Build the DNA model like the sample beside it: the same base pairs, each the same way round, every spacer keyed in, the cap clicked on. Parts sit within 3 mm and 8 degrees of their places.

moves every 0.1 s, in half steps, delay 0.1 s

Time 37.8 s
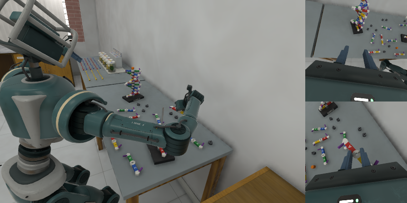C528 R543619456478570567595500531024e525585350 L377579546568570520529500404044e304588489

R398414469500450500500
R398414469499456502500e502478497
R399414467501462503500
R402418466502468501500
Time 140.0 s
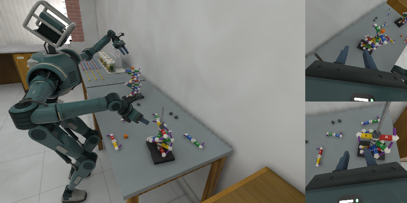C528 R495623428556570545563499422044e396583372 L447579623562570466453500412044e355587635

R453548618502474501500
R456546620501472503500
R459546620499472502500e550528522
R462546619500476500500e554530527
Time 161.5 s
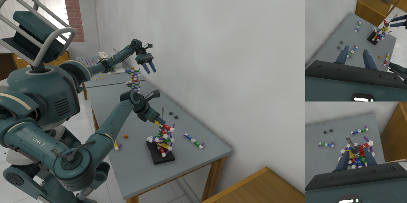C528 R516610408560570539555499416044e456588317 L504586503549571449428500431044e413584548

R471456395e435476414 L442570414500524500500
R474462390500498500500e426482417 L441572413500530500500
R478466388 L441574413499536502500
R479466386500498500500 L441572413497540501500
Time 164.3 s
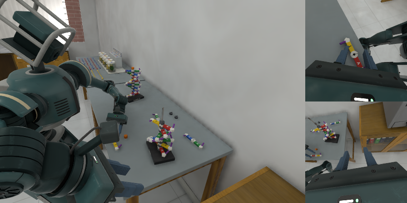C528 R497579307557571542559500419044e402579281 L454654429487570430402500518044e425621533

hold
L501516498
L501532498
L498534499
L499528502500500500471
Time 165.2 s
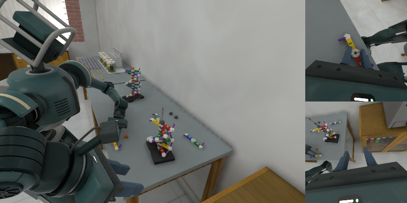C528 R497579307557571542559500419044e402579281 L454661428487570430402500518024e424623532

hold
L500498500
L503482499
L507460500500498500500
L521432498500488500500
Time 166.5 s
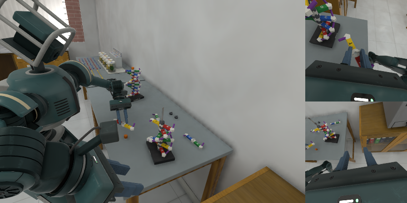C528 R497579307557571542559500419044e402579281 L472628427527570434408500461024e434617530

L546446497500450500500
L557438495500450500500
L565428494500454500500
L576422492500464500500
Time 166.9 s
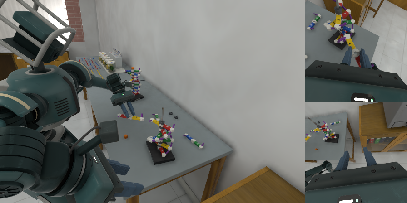C528 R497579307557571542559500419044e402579281 L485612426552570451431500428024e452615516

L583418492500474500500
L586418491
L586422491500496500500
L576434492
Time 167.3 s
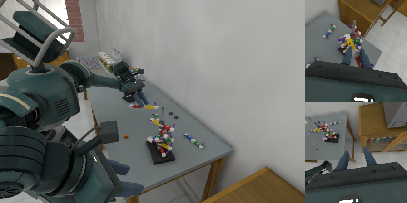C528 R497579307557571542559500419044e402579281 L504595424557571458440500420024e464604505

L562450491
L545466495
L528478498
L514490500
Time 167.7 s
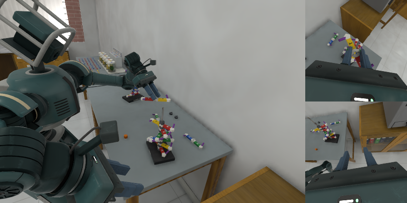C528 R497579307557571542559500419044e402579281 L514587423557571458440500420024e467599501

hold
L500500500
hold
L502500497
L512500482
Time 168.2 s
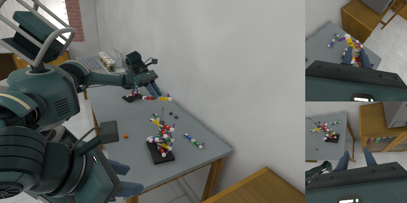C528 R497579307557571542559500419044e402579281 L515587423557570457440500420024e468598500

L524502465
L531508458
L530518460
L519520476
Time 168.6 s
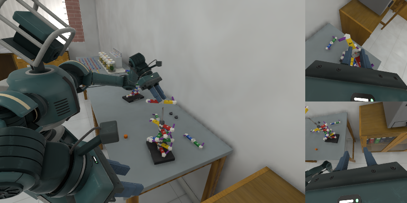C528 R497579307557571542559500419044e402579281 L521588415557571458440500420024e470597494

L506524492
L500526500
L499534502
L500556500
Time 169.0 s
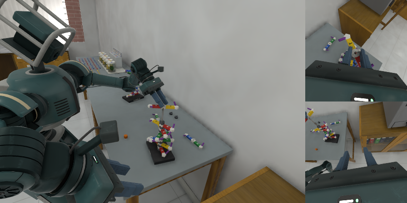C528 R497579307557571542559500419044e402579281 L522593414557570457440500420024e470599494

L502574501
L500572500
L500560500
L500540500
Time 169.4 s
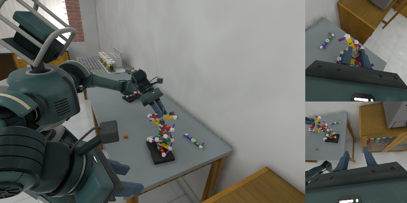C528 R497579307557571542559500419044e402579281 L522609414557570457440500420024e465609497

L500522500
L500510500
hold
hold
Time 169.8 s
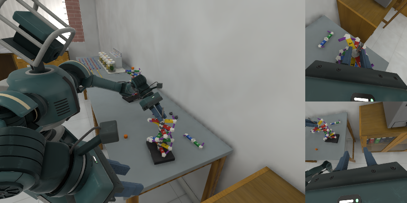C528 R497579307557571542559500419044e402579281 L522612414557570457440500420024e465610498

L500502500500502500520
hold
hold
hold
hold
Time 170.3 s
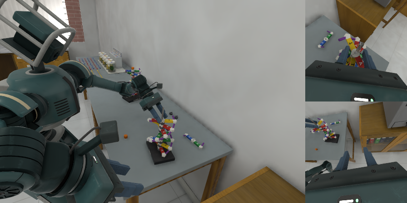C528 R497579307557571542559500419044e402579281 L522612414557570457439500421044e464610498

hold
L494492505
L484478513
L481466535500498500500
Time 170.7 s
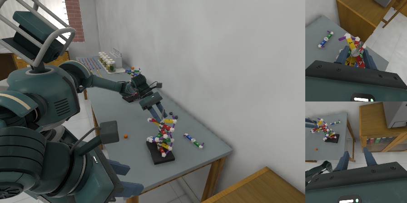C528 R497579307557571542559500419044e402579281 L521611415557570457439500421044e464610499

L485462560500496500500
L499472579500494500500
L515490591500492500500
L530516598502490501500
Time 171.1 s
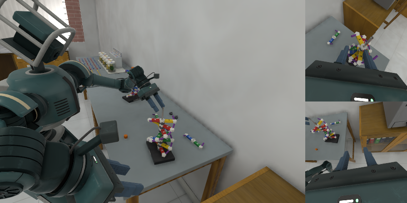C528 R497579307557571542559500419044e402579281 L519605432559570459443500418044e460607510

L538536607502488501500
L541548610500484500500
L539554609500480500500
L539560609500476500500
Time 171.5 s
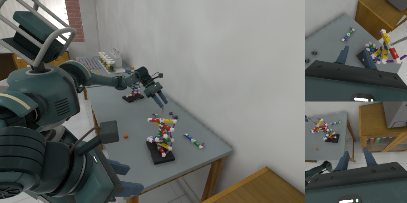C528 R497579307557571542559500419044e402579281 L527614455563570467453500412044e448609523

L538562607500474500500
L538562607500474500500
L537562605500476500500
L537564605500478500500
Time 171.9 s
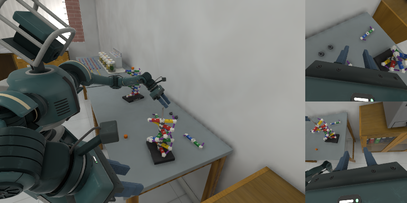C528 R497579307557571542559500419044e402579281 L534626476567571477468500405044e441611529

L537564605500480500500
L536566603501484498500
L534568599501486498500
L530564586500490500500
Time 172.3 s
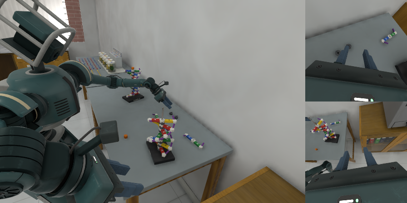C528 R497579307557571542559500419044e402579281 L541640498570570487481500402044e434612533

L524558570500492500500
L514548546
L507538525
L503524509
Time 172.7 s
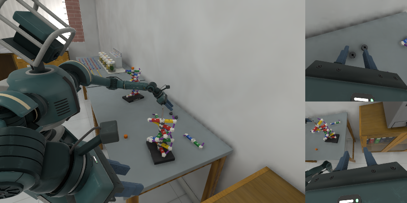C528 R497579307557571542559500419044e402579281 L546653512570570490485500401044e433615532

L502512501
hold
hold
hold
L497516501502498501500
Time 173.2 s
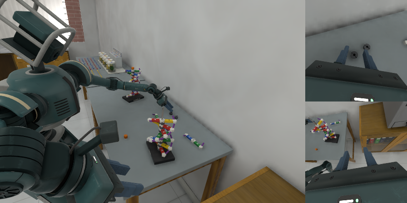C528 R497579307557571542559500419044e402579281 L546655512570570490485500401044e433615532

L497534501502496501500
L500538500
L500530500500498500471
L500516500
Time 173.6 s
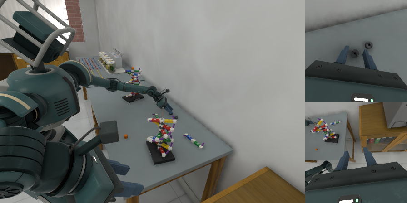C528 R497579307557571542559500419044e402579281 L546660512570571492487501401044e433617531

L500506500
hold
hold
hold
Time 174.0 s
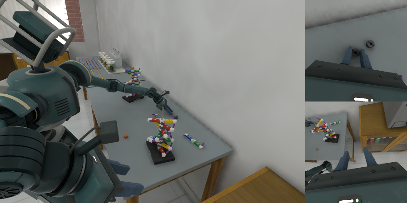C528 R497579307557571542559500419044e402579281 L545662512570571492487501401024e433618530

L500496500
L498478496
L496456488500502500500
L490432462500512500500
L483416433498524499500
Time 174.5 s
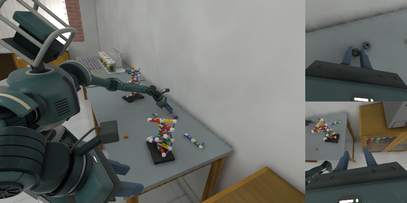C528 R497579307557571542559500419044e402579281 L544654509570571490484501401024e433615532

L479408410498536499500
L475414403500544500500
L475426405499550502500
L478436412499552502500
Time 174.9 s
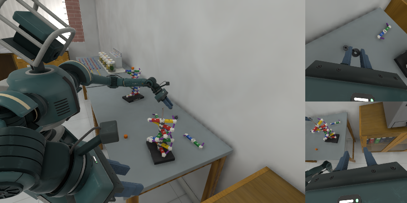C528 R497579307557571542559500419044e402579281 L540635489563571469455501411024e436611533

L481442419500554500500
L479448428500554500500
L480452433497554501500
L483454437500554500500
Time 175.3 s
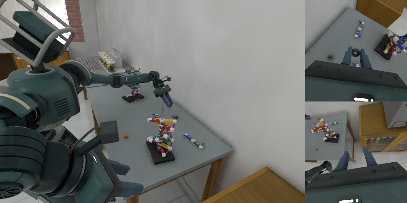C528 R497579307557571542559500419044e402579281 L536624473545570445424499436024e444608528

L483454437500554500500
L481456436500552500500
L482454434500552500500
L480452433500552500500
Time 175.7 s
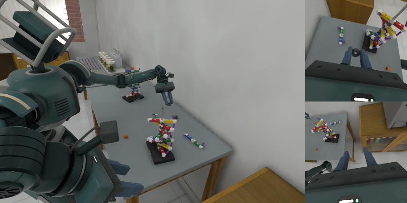C528 R497579307557571542559500419044e402579281 L532614458520570432404499471024e456604518

L479446428500552500500
L477442421500552500500
L475434410500552500500
L474430404500546500500
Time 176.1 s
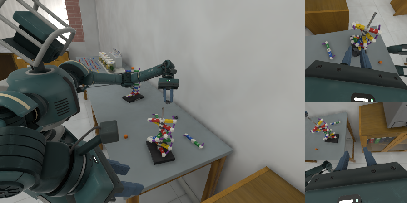C528 R497579307557571542559500419044e402579281 L528603444495570429400499505024e465597507

L475436413500536500500
L479446428500526500500
L486462449500516500500
L491474467500510500500
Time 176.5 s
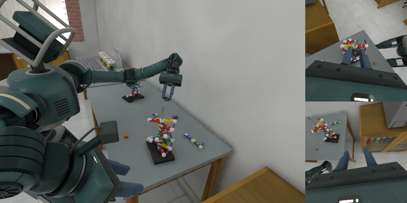C528 R497579307557571542559500419044e402579281 L524589426478570432405499530024e473585490

L496488485
hold
hold
hold
L494500481
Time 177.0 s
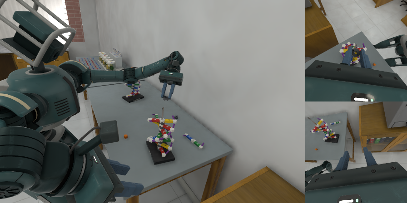C528 R497579307557571542559500419044e402579281 L523587423476570433406499533024e474582486

L486502464500502500500
L483510457500504500500
L486520461
L493524475
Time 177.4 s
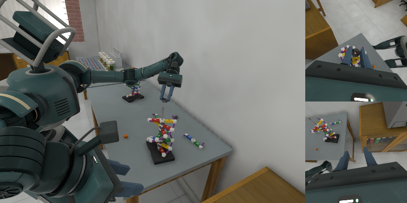C528 R497579307557571542559500419044e402579281 L520589416475570433406499535024e474584483

L497522491
L500522500
L500530500
L500548500
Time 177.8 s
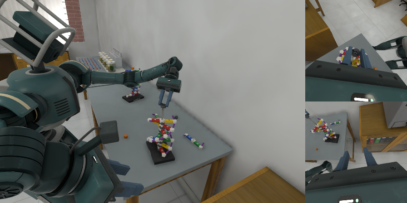C528 R497579307557571542559500419044e402579281 L519594414475570433406499535024e474588483

L500564500
L500562500
L500550500
L500534500
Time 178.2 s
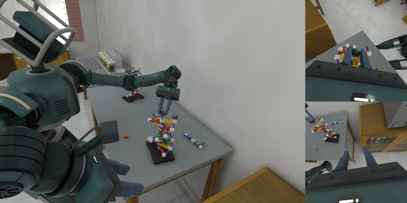C528 R497579307557571542559500419044e402579281 L519606414474570433406499535024e473595486

L500520500
L500510500
hold
hold
